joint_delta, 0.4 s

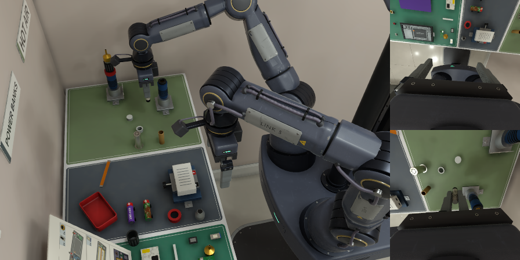R joints 43 31 36 78 -39 75 -2, 491 -425 136, 0 0 -100, 0 -100 0, 14. L joints -31 16 11 83 -18 95 42, 373 56 335, 0 0 -100, 0 -100 0, 110. Torso joints 510. Base. Camera 538 574 1059, -14 -65 -75, -98 21 0

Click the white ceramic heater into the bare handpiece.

R601423528492547545392486 L500501500499500500500500 B500500500
